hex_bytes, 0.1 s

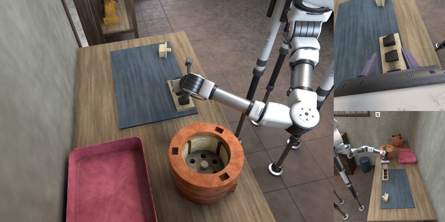R 27 735 781, -17 66 73, 97 0 23, 61. Base. Camera 834, -4 76 65, 100 5 0

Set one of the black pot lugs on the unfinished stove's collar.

7D97FE86F7E8803815715800800800
